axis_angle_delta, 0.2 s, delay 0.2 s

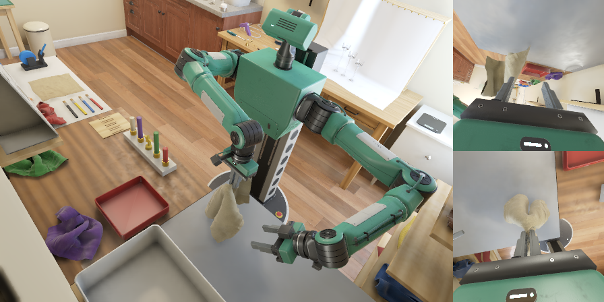R 527 227 1041, 0 0 -100, -3 -100 0, 6. L 587 406 1008, 15 -78 -61, 98 19 0, 60. Base. Camera 1036 571 1727, -58 -46 -67, -71 69 14

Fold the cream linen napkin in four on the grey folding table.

right position: 1.2 -1.5 6.9; rotation: -0.79 -0.62 0.04 0.5; gripper: 0.6
left position: 0.6 -2.2 1.2; rotation: -0.98 -0.21 0.00 7.0
base: 0.0 0.0 0.0
